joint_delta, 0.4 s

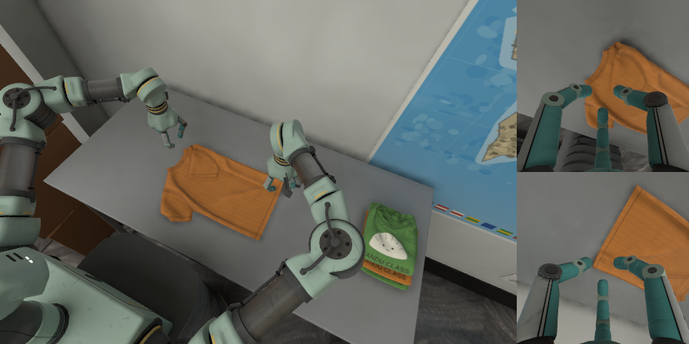R joints 113 33 -110 83 -104 101 106, 571 -210 160, 5 0 -100, 0 100 0, 37, tips 0 -27 147, 23 13 147, -23 13 147. L joints 114 32 -111 84 -102 99 -13, 570 199 159, 5 -1 -100, 87 -50 5, 37, tips 0 27 147, 23 -13 147, -23 -14 147. Torso joints 209. Base. Camera 153 -308 888, 49 21 -85, 43 -90 3

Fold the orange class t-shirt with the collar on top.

R502550509629487482553499t500499500i500500500m500500499 L504543521664482476627499t500500500i501500500m500500500 B500500500
